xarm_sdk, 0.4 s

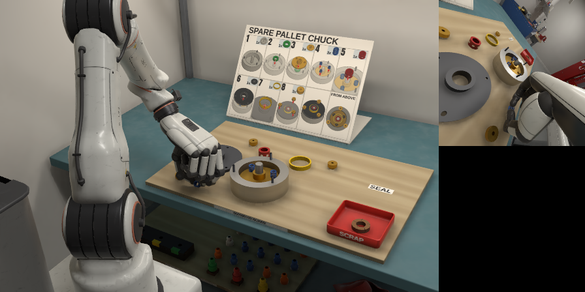R 470 98 22, -20 -2 -98, 10 -100 1, 1, tips 24 49 155, 26 79 157, 9 63 94, -14 59 84, -31 57 76. Base. Camera -450 -595 776, 72 49 -49, 53 -85 -6
arm.set_servo_cartesian([470.2, 98.4, 22.3, 179.7, 11.6, 5.6])
arm.set_gripper_position(4)
arm.move_thumb(24.3, 49.1, 154.8)
arm.move_index(25.8, 79.2, 157.3)
arm.move_middle(9.1, 63.0, 94.0)
arm.move_ring(-14.4, 58.9, 84.1)
arm.move_little(-30.6, 57.4, 76.3)
base.move(0.0, 0.0, 0.0)

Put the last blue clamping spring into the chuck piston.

arm.set_servo_cartesian([473.3, 102.4, 22.9, 179.7, 24.9, 13.1])
arm.set_gripper_position(0)
arm.move_thumb(24.6, 52.0, 153.6)
arm.move_index(25.8, 75.6, 155.7)
arm.move_middle(9.1, 63.1, 94.0)
arm.move_ring(-14.7, 59.3, 83.8)
arm.move_little(-29.9, 57.3, 76.2)
